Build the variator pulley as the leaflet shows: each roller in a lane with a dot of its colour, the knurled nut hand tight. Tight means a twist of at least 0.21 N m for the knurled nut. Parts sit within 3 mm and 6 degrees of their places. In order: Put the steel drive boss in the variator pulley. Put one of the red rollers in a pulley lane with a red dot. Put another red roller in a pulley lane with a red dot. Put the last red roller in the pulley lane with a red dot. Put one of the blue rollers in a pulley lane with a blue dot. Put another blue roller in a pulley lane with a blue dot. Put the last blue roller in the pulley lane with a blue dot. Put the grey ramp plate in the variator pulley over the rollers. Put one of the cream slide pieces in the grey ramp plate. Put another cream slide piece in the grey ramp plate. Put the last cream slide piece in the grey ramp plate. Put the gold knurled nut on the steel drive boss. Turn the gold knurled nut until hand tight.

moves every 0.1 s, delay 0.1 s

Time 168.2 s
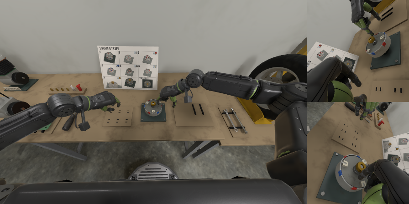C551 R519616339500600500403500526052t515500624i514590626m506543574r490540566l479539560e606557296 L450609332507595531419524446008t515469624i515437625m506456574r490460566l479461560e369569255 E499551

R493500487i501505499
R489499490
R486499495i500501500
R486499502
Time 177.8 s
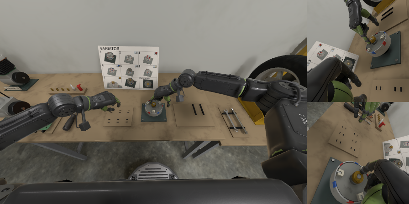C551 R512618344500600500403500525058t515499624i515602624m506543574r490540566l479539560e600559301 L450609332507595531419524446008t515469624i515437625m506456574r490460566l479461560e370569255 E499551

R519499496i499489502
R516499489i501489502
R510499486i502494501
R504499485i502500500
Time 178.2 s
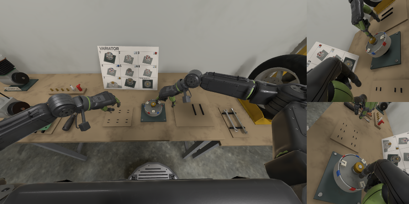C551 R519618341500600500403500526053t515499624i513591625m506543574r490540566l479539560e605559297 L450609332507595531419524446008t515469624i515437625m506456574r490460566l479461560e369569255 E499551

R498500485i502503500
R493500487
R489499491
R486499496
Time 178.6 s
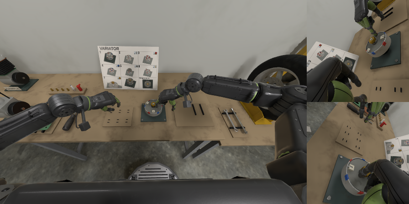C551 R516618336500600500403500526054t515499624i515594625m506543574r490540566l479539560e606559297 L450609332507595531419524446008t515469624i515437625m506456574r490460566l479461560e369569255 E499551

R486499501e488497510
R487499506
R492498512
R497498516
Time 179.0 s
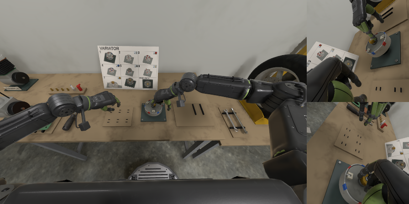C551 R511618338500600499403500525053t515499624i518592626m506543574r490540566l479539560e601558301 L450609332507595531419524446008t515469624i515437625m506456574r490460566l479461560e370569255 E499551

R504499518i497504499
R511499517i495500500
R517499512
R520499505i496490502
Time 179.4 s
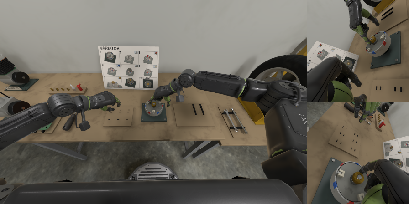C551 R513618344500600500403500525060t515499624i514605623m506543574r490540566l479539560e601559301 L450609332507595531419524446008t515469624i515437625m506456574r490460566l479461560e370569255 E499551

R520499497i498486502
R516499489i501486502
R510499485i502493501
R504499485i502501500
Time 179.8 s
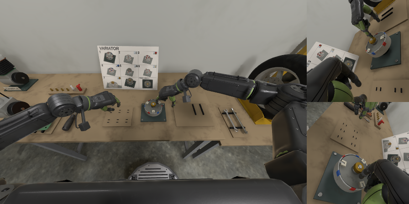C551 R519617341500600500403500526052t515500624i513590625m506543574r490540566l479539560e605559297 L450609332507595531419524446008t515469624i515437625m506456574r490460566l479461560e369569255 E499551

R498500486i501504500
R493500487i501504500
R488499490
R485498495e491497508
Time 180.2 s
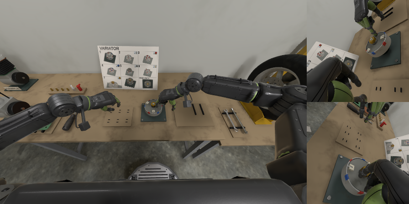C551 R517618336500600500403500526054t515499624i515594625m506543574r490540566l479539560e606559296 L450609332507595531419524446008t515469624i515437625m506456574r490460566l479461560e369569255 E499551

R481499502e485498512
R479499507e481500514
R486499506e487501509
Ri499501499e496499503
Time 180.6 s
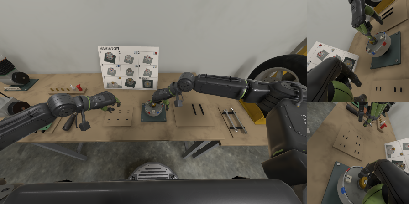C551 R508618338500600500403500526054t515499624i515594626m506543574r490540566l479539560e599559302 L450609332507595531419524446008t515469624i515437625m506456574r490460566l479461560e370569255 E499551

Ri500501500
hold
R501498499t500504500i500495498
R497499503t501509495i500488489
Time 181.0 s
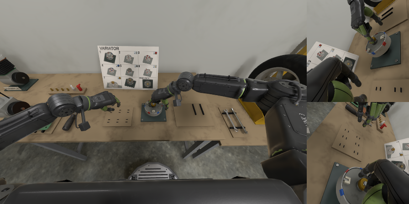C551 R508618338500600500403500526053t515500624i515593625m506543574r490540566l479539560e599558302 L450609332507595531419524446008t515469624i515437625m506456574r490460566l479461560e369569255 E499551

R493499507t500512487i500487485
R491499509t501512484i500495496
R491499510t501509487i500506509
R491500508t500501499i500502506
